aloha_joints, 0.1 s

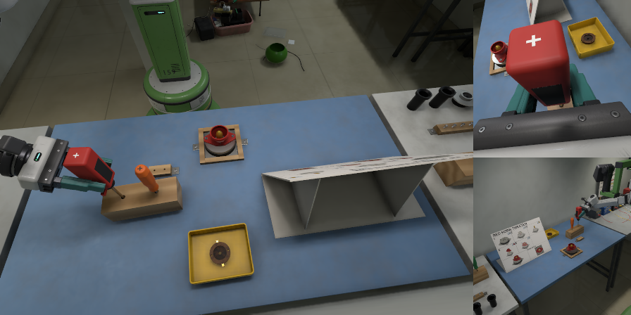R joints 63 71 -104 73 -42 64 -96, 855 -28 196, 8 85 -52, 99 -10 -2, 46. Torso joints 503. Base. Camera 1116 232 638, -52 6 -85, 12 99 -1
[1.101, 1.236, -1.821, 1.273, -0.727, 1.111, -1.667, 0.49, 0.503, 0.000, 0.000, 0.000]

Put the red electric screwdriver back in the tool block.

[1.092, 1.199, -1.838, 1.234, -0.734, 1.106, -1.709, 0.39, 0.503, 0.000, 0.000, 0.000]
